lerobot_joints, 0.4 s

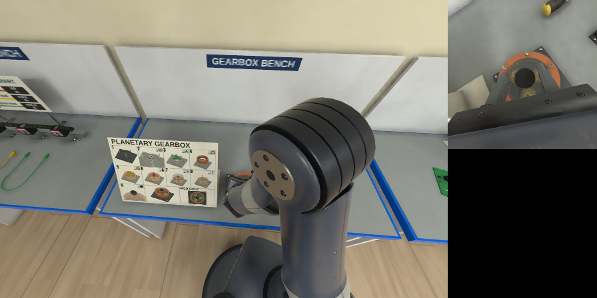R joints -64 36 125 -104 36 -27, 332 267 115, 69 10 -72, 14 -99 0, 51. Torso joints 534. Base. Camera 5 192 751, 53 30 -80, 49 -87 0
{"j1.pos": -64.2, "j2.pos": 35.6, "j3.pos": 125.4, "j4.pos": -103.8, "j5.pos": 36.4, "j6.pos": -26.5, "grip.pos": 47, "t1.pos": 533.8, "forward.pos": 0.0, "left.pos": 0.0, "turn_left.pos": 0.0}

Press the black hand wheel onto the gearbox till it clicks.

{"j1.pos": -71.2, "j2.pos": 17.4, "j3.pos": 127.3, "j4.pos": -76.3, "j5.pos": 39.7, "j6.pos": -53.1, "grip.pos": 47, "t1.pos": 533.7, "forward.pos": 0.0, "left.pos": 0.1, "turn_left.pos": 0.0}
